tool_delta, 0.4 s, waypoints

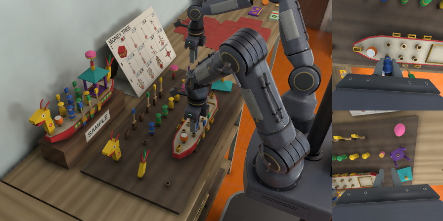R 123 770 1258, 0 100 0, 44 0 90, 22. L 110 857 910, 0 100 0, 44 0 90, 22. Base. Camera 1746, 0 65 76, 100 0 0

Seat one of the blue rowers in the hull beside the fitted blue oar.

R500500500 L502499503500499500496 B500500500
